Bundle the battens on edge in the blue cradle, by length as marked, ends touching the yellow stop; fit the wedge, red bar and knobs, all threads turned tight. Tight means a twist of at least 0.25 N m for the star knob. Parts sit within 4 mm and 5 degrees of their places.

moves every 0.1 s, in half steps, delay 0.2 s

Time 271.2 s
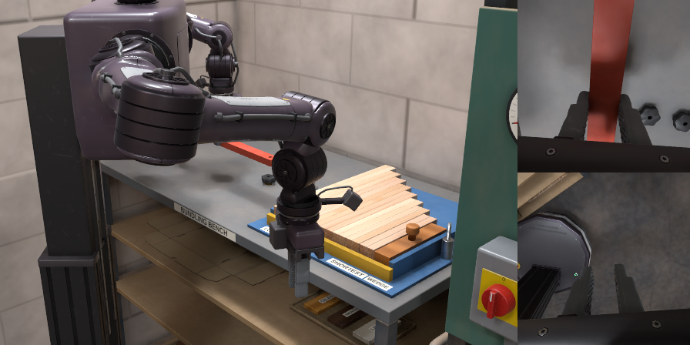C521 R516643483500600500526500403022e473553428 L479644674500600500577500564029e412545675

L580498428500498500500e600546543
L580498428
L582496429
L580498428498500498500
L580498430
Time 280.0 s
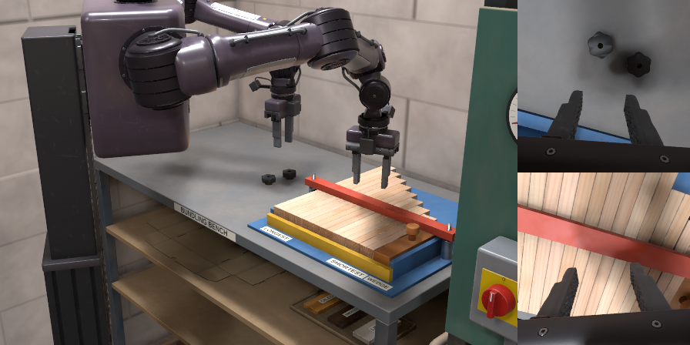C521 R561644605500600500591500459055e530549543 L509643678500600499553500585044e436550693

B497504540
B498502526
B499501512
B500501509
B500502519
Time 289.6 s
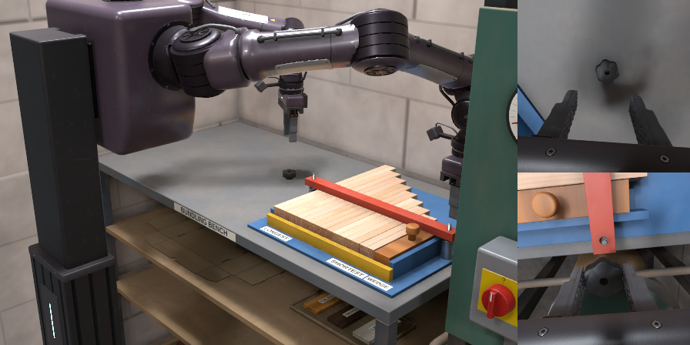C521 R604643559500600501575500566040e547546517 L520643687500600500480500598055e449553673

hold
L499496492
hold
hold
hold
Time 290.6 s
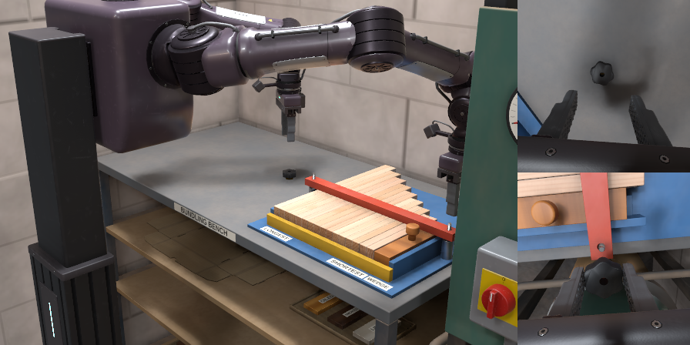C521 R604643560500600500575500566040e547547517 L520643687500600500480500598055e449553673

L496502500
L496522500
L496546500
L498570500
L498584500500500498500
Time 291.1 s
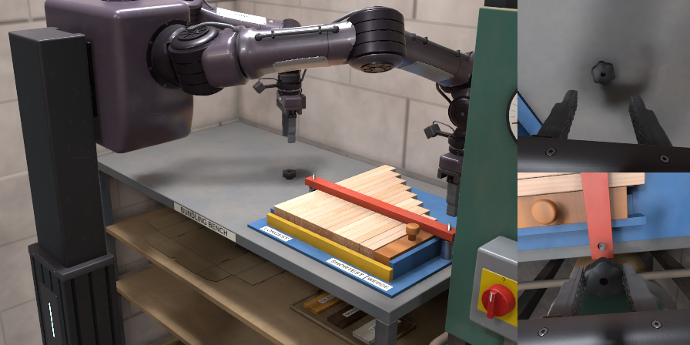C521 R604643560500600500575500566040e547547517 L520647687500600500480500598055e450556673

L498584498
L496574500
L494556497
L494536497
L496516500
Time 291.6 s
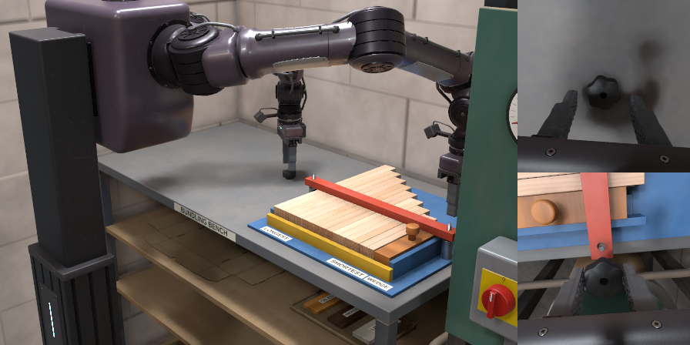C521 R604643560500600500575500566040e547547517 L520669687500600500480500598055e454569667

L494504499
hold
L494498499500500500460
L494496499500500500460
L494498497500500500460
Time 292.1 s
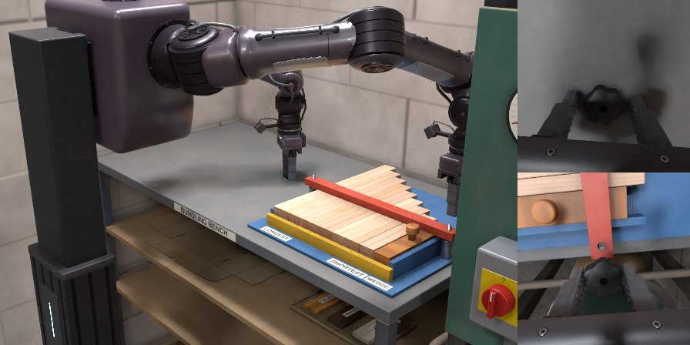C521 R604643560500600500575500566040e547547517 L520672687500600500480500598055e455571666

hold
hold
L494498499500500500460
L494498499500500500490
L494498497500500500490
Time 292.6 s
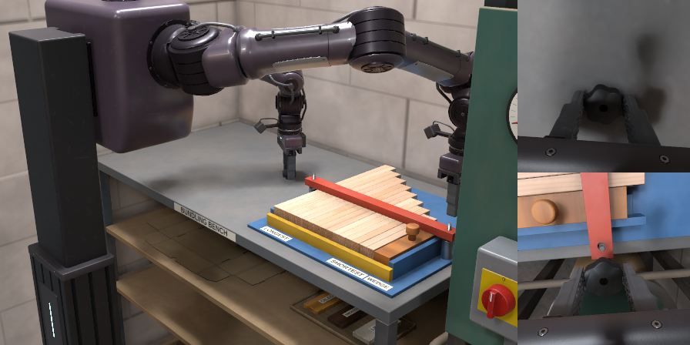C521 R604643560500600500575500566040e547547517 L520672687500600500480500598039e455571666

L494494497500500500490
L494476497
L492454499
L492430499
L494412497e492444513
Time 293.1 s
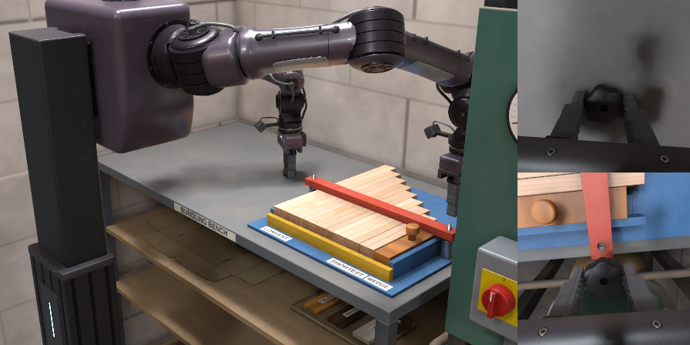C521 R604644560500600500575500566040e547547517 L520669687500600500480500598039e453568668

L497404490500498500500
L502408478500496500500
L514436449500490500500e514468485
L523468420500486500500e527480471
L531490405500484500500e539494458
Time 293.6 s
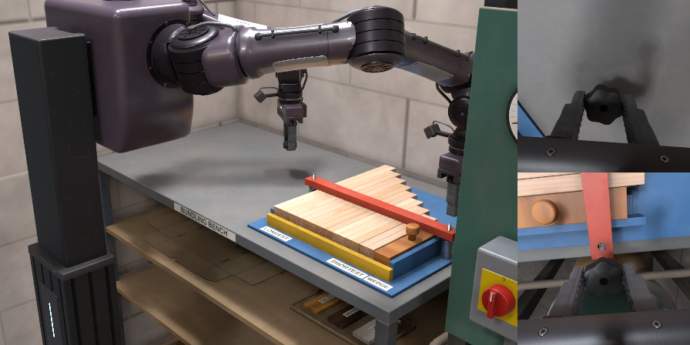C521 R604643560500600500575500566040e547547517 L522646684501600500478500598039e451554672

L533498405498482500500e544496449
L531502405498482500500e542500450
L529500407500482500500
L526498410500484500500
L523500418500486500500
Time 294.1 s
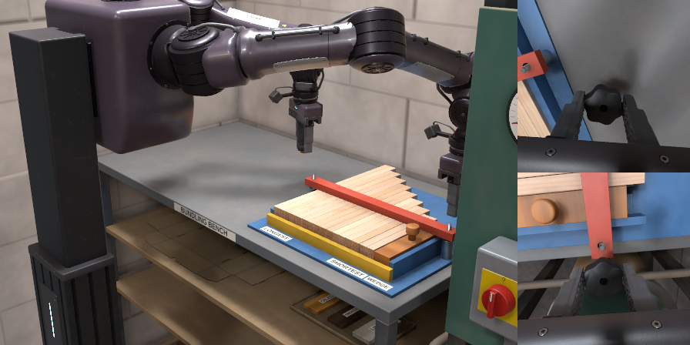C521 R604644560500600500575500566040e547547517 L531644658500600500462500593039e461552660

L519500436500488498500
L511500457498492498500
L502498480498496500500
L496498498
hold
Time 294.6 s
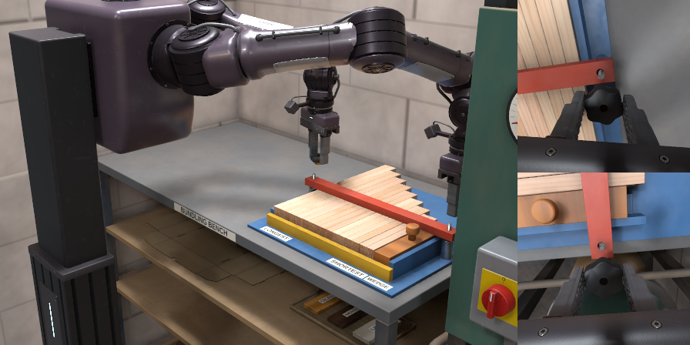C521 R604644560500600500575500566040e547547517 L538644640500600500452500588039e466555651

hold
R489506505 L487506494
R483516512 L479512490
R480518516 L477516491
R484516514 L480514496
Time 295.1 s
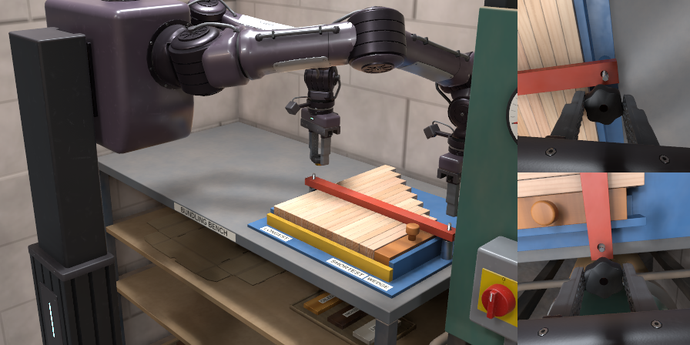C521 R603645561500600500575500566040e547547517 L537645639500600500452500588039e466556653

R489514509 L486512496
R494512501 L492512497
R496510500 L496510500
R496508500 L496508500
R496508500 L496510502
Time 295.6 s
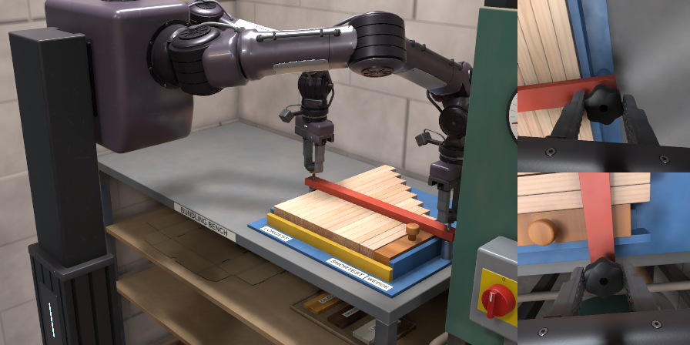C521 R600650563500600500575500566040e548549519 L534649638500600500452500588039e465558655

R496510500 L496514502
hold
hold
hold
L496508502
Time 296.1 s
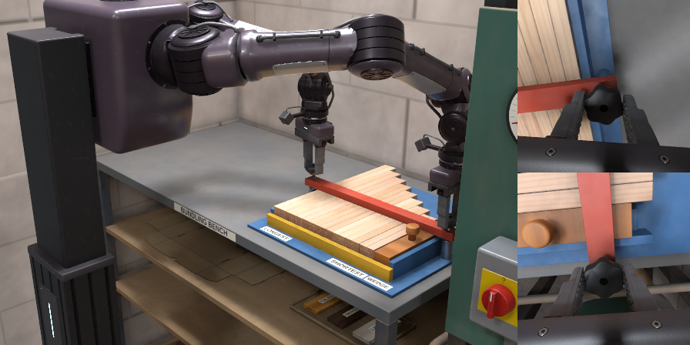C521 R601652563501600500575499566040e548550519 L534650638500600500452500588039e465558654

L496504502
L498502502
L500502504
L496500504
L492496503
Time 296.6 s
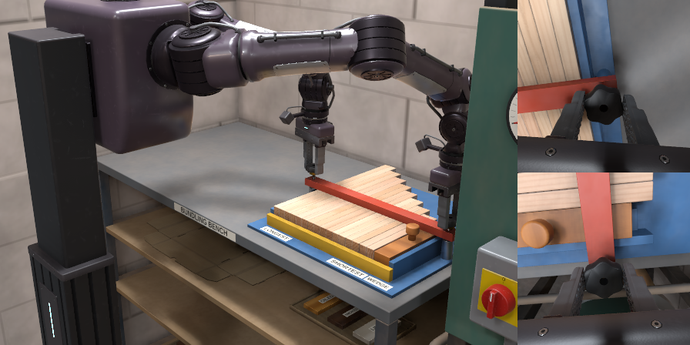C521 R601652563500600500575500566040e548550519 L534650639500600500452500588039e465558654

L490496501
L488498499
L488498497
L491498493
L493498491
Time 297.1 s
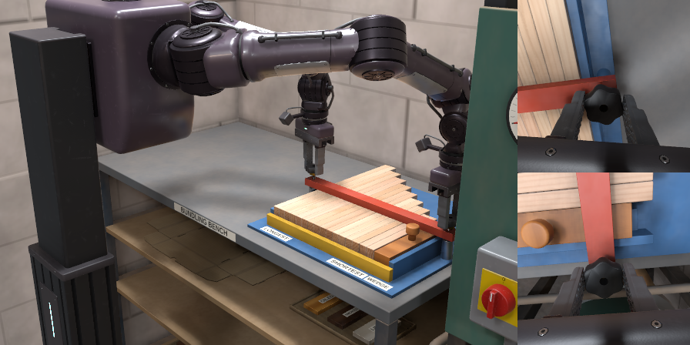C521 R601652563500600500575500566040e548550519 L534650639501600500452501588039e464558656

L497498492
L499498494
L500498498
L498498502
L498498504
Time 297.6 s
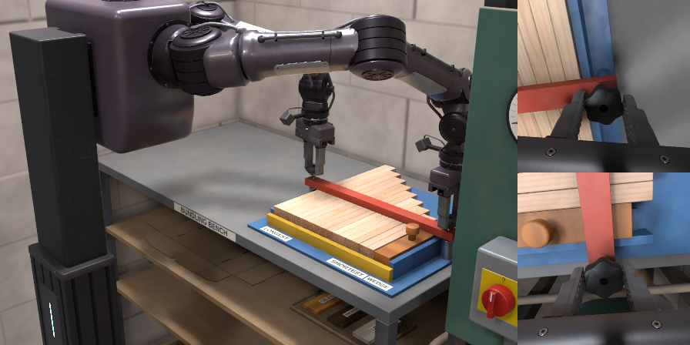C521 R601652563500600500575500566040e548550519 L534650638500600500452500588039e465558654

L494498501
L492498499
L492500499e503496492
L494504499
L494506499
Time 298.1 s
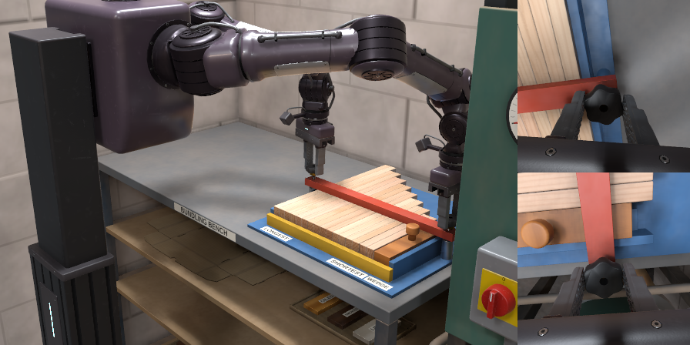C521 R601652563500600500575500566040e548550519 L534650638500600500452500588039e465558655

L494504499
L494502499
hold
hold
hold
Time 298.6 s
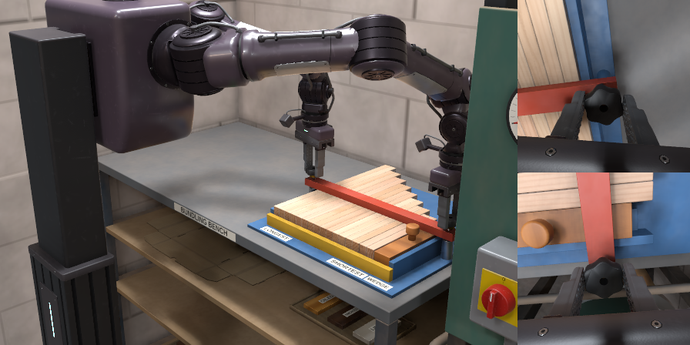C521 R601652563500600500575500566040e548550519 L534652638500600500452500588039e465558654

R494498499500548500500 L494496499500546500500
R494498499500598500500 L494496499500592500500
R494498499500614500500 L494496499500606500500
R494498499500614500500 L494496499500606500500e510472483
R494498499500616500500 L494496497500608500500
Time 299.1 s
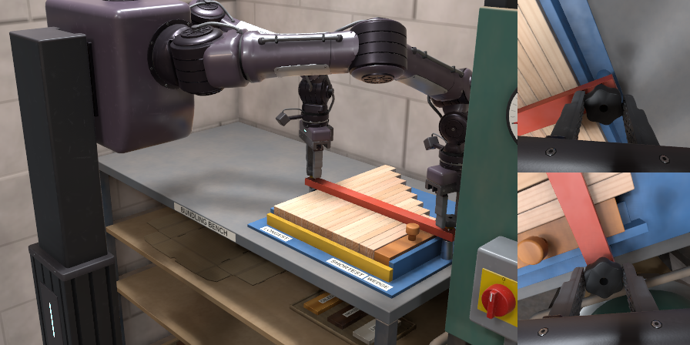C521 R601652563500600500597500524040e548553518 L534652639500600500494500600039e465555653

R494498499500616500500 L494498497500608500500
R494498499500614500500 L492498497500608500500e505496489
R494498501500614500500 L492498497500608500500e505504491
R492498501500616500500 L492498497500608500500e502504496
R492498501500614500500e503512510 L492498497498606500500e505510492
